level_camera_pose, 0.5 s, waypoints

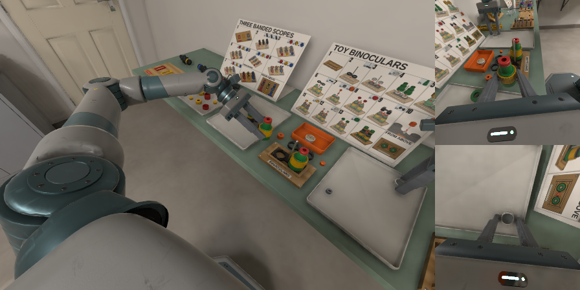R 582 474 265, 0 100 0, 75 0 66, 50. L 168 423 448, 73 50 -46, -53 0 -85, 48. Base. Camera 495, 0 74 67, 100 0 0
R646619316500600500575500566050 L542606362573550454447500415048 B500500500

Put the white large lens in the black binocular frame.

R646619317500600500576500565000 L542606362574550455448500415038
